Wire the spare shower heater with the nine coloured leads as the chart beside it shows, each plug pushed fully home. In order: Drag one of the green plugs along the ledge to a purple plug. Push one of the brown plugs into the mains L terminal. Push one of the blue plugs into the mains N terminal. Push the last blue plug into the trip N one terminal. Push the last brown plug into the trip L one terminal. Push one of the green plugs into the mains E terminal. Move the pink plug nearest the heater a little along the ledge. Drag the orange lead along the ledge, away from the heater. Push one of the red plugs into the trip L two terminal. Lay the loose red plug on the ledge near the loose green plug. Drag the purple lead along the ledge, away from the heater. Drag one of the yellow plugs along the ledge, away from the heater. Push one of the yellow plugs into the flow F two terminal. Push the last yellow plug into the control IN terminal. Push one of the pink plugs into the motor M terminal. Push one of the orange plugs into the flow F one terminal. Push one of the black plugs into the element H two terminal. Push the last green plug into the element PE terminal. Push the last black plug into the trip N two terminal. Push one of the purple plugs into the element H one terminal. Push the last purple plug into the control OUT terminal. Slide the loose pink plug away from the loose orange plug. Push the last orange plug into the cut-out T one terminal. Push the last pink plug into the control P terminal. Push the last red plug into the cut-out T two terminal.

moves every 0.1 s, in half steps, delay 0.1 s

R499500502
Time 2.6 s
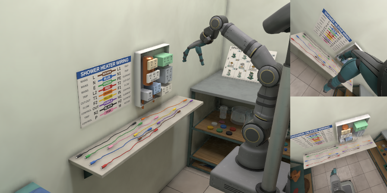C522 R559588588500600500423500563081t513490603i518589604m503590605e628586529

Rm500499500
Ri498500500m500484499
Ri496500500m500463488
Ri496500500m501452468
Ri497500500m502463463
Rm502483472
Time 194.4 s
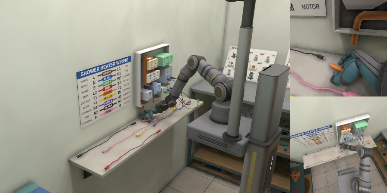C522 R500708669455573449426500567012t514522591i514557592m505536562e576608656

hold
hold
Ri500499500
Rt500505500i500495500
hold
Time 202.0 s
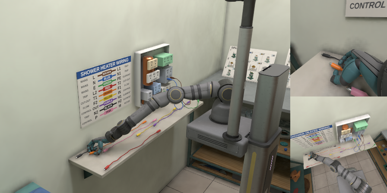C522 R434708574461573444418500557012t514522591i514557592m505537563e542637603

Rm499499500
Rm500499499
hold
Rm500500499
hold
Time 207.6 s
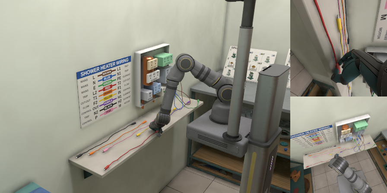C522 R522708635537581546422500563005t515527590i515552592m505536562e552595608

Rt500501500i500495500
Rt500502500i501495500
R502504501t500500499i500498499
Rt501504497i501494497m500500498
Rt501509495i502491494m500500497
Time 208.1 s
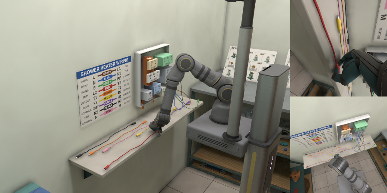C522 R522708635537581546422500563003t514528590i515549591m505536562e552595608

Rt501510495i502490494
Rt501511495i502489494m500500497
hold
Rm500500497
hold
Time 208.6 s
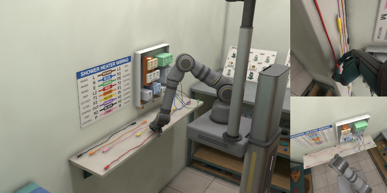C522 R522708636537581546422499563001t514529589i517549591m505537558e552595608

hold
Rt502511495m500500498
hold
hold
R501504498498498499500i500489494m500501498
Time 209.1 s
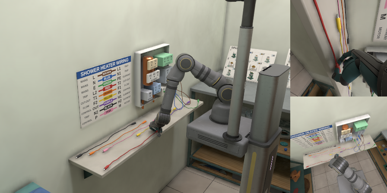C522 R522708636537581546422499563001t514529590i518548591m505537555e552595608

hold
hold
R502498501
R501484503
R498466508498502504500
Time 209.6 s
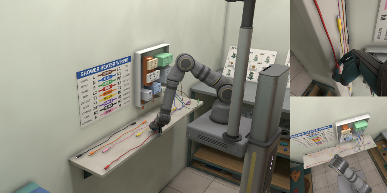C522 R522708635536581546422500562002t515528590i516549591m505538553e552594608

R493442519496502513500t502508496i501491496m500500499
R489424535491502522500t501505498i500495498
R485406553488498532500t501504498
R485394566487494536500
R489386577488486537500
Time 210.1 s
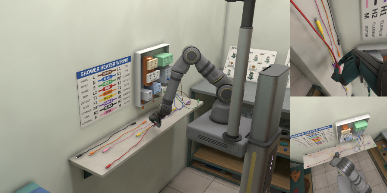C522 R519693642524588542422492562002t515528590i515548592m505538552e563582611

R496384581490480533500
R504384582495474529500t501506497i501494497
R515386583499472524500t501507496i501493496
R523388583506472519500t501509496i502492496
R534394584513472515500t501510495i502491495
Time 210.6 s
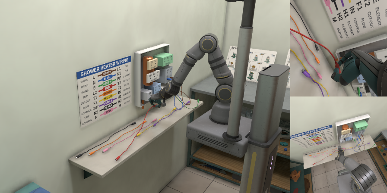C522 R518671658499592540416477549002t516528590i515548591m505538552e585569612

R542398586520472510500t501511494i502490494
R549406589525472508500
R556414595530472504500t501512494i502488493
R559424601530470502500i502488494
R561436606530468497500
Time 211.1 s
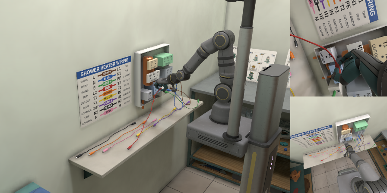C522 R527652676485583553410466528002t516528590i515548591m505538552e600565609

R564446610530464495500
R561458611526460493500
R560470608523456489500
R557480602518452487500
R553488591514450485500
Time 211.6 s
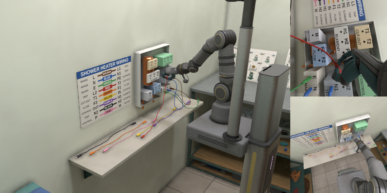C522 R538643698473574562406467497001t515529590i517547592m505538552e600566615

R548494578510450485500
R545496567506450483500
R540498554504450482500
R538500546503450481500
R534500535501450480500
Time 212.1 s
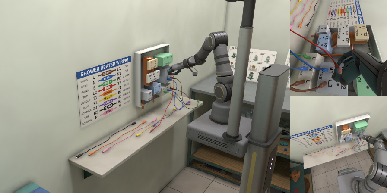C522 R546641710461574554409479464001t515529590i517547592m505538552e595572629

R532500529499452479500
R530500521497452479500
R527500518497454479500
R524502514498454477500
R521502511500456478500
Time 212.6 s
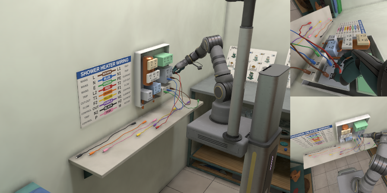C522 R552642715456581540423490436001t515529590i517547592m505538552e593579641

R515502510499458479500t502510496i500491495
R511504510500464482500t502508496i499492495
R502506510499472484500t502505498i499495497
R496508509500478487500
hold
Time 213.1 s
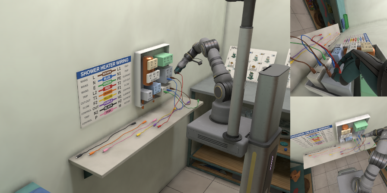C522 R554643716459586530440499420002t516528591i515547592m505537552e591586648

Ri501495497
hold
hold
hold
R495498502500498500500
R490496506500496500500
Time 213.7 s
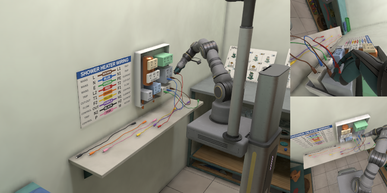C522 R553643716459587529442500418002t516528591i515547592m505537552e590588649

R487494509500492500500
R485494508500492500500
R487496509
R487498509
R489498508
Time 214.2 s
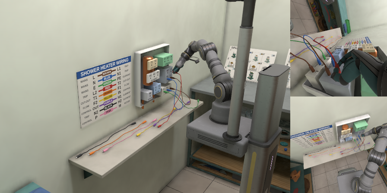C522 R551642718458587527446500416002t516528591i515547592m505537552e590591652

R489500508
R489498508
R489498508
R492496507t499507497i501494497
R493498505t499508496i501493496
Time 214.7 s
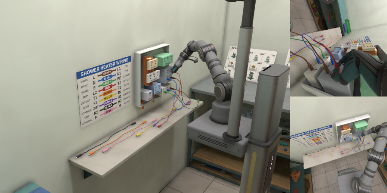C522 R549642719458587527446500416002t517528590i515548592m505537552e589593653

Rt500509496i502492495
Rt500510495i502490494
Rt500511495i502489494
Rt499512494i502488493
hold
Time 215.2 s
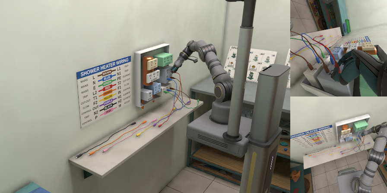C522 R549642720458587527446500416002t517528590i517547592m505537552e589593653

hold
R493500505502490501500
R492500507502482501500t500517490i503484489
R488500510500478500500t501518489i504483488
R488502510500478500500t501519489
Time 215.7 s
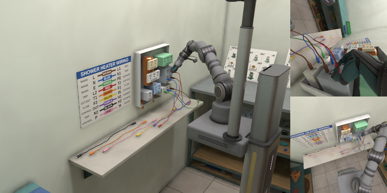C522 R549642720456587524452500413002t517528590i516548592m505537552e589596656

R487502509500482500500t500519489
R487502509500486500500
R487502509
hold
hold
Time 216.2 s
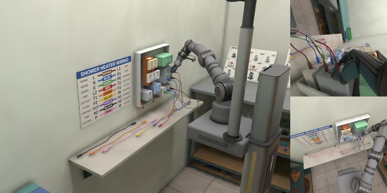C522 R547642721455587520460500409001t518529591i515548591m505537552e590603660

hold
hold
R497500501t498514492i503486491
R500500500t499505498i501495498
Rt500499500i500501500
R502498501
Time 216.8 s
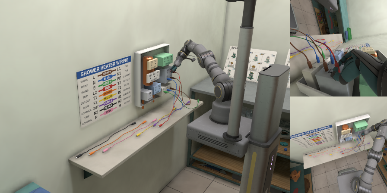C522 R547642721455587520460500409001t518529591i515548592m505537552e590603660

R503492499t500498500i500502500
R505484498t500497500i500502500
R511472496t500496500i500503500
R514466494t499498500i499503500m500500501
R512472495t498499500m500499505
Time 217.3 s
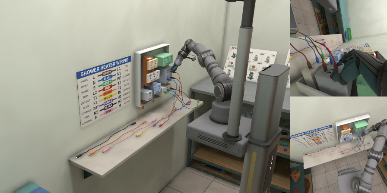C522 R548639720455587520460500408007t518525591i515552592m505537552e590602659

Rt497500500m500500506
R503492499m500500506
Rm500500505
Rt499500500m500499503
Rm500500503
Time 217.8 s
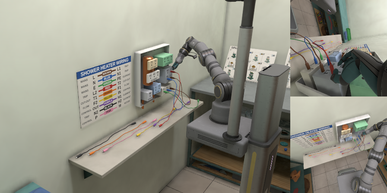C522 R550636720455587520460500408008t515525591i515553592m505536561e591601659

hold
hold
hold
R499500497
hold
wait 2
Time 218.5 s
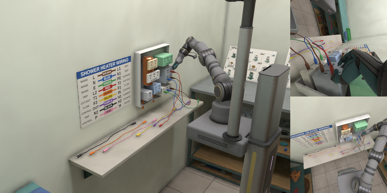C522 R550636719455587520460500408008t515525591i515554592m505537562e591600658

hold
R501488489496508496500
R499478475491516491500
R495474462487526485500
R491480451485532481500
R486494446479536479500
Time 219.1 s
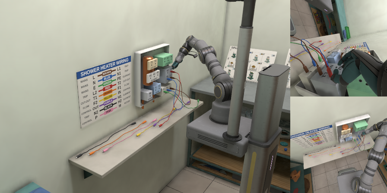C522 R549634716461590520452498412008t515525591i515554592m505537562e589592653

R486506444478540478500
R486518444475540479500
R486528444474542480500
R486536446474542480500
R488544447471542481500
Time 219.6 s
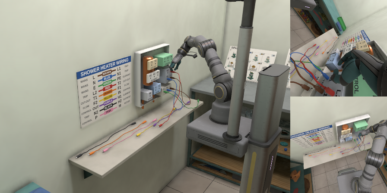C522 R547636705478597514429494429008t515525591i515554592m505537562e586582642

R487550449470542483500
R489556450470542485500
R488560452471542486500
R490564453470542488500
R489566454470542489500
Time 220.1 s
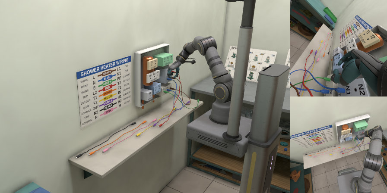C522 R545647694491600498412491454008t515525591i515554592m505537562e584579636

R491568455469542491500
R491570455469542491500
R491572455468542493500
R492572454470542494500
R494572454469542496500
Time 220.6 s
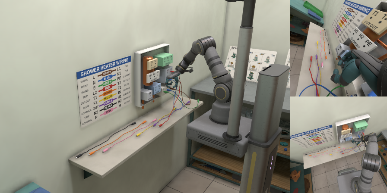C522 R543661685494598479402490483008t515525591i515554592m505537562e582579635

R492570454469542496500
R492570454470542498500
R490570453469542500500
R491570455469542500500
R489570459468544502500
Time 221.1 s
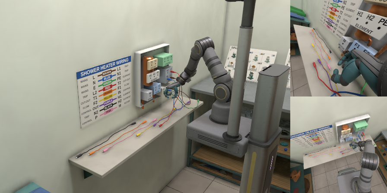C522 R542675675487591462401491513008t515525591i515554592m505537562e580581637

R488570461468542502500
R486572466468542502500
R484572470469540505500
R480570477470538505500
R481568479473534505500
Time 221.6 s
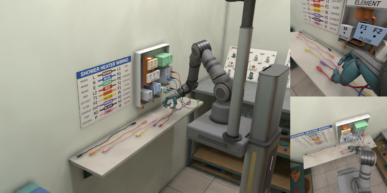C522 R538688667473581448409496542008t515525591i515554592m505537562e577588642

R481566484479528505500
R483560485485520504500
R487542489492514503500
hold
hold
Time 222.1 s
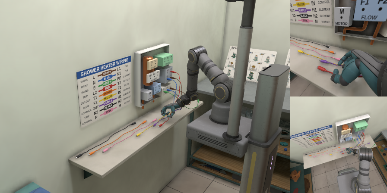C522 R535699664462573444417500556008t515525591i515554592m505537562e574595647

R500502500
hold
hold
R490504488t499497500i499503500
R481510475
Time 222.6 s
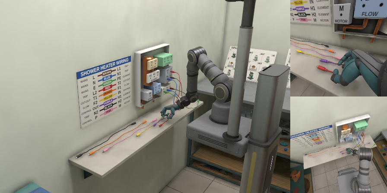C522 R534700664461573444418500557009t515524591i515554592m505537562e574596647

R469518458i500503500
R463524448500502500500
R463528448
R469530455
R478528469500502500500
